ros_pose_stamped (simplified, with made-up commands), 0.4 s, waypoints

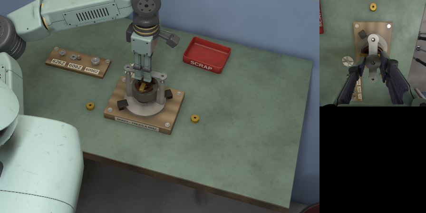R 629 -255 163, 0 0 -100, -98 21 0, 33. Base. Camera -308 -344 1166, 63 3 -78, 8 -100 3
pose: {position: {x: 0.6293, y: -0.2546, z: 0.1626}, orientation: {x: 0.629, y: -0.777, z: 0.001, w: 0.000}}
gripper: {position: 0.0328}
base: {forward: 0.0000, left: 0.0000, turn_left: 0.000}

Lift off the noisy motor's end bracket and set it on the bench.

pose: {position: {x: 0.6103, y: -0.2606, z: 0.1947}, orientation: {x: 0.630, y: -0.776, z: 0.000, w: -0.001}}
gripper: {position: 0.0253}
base: {forward: -0.0005, left: 0.0003, turn_left: 0.000}
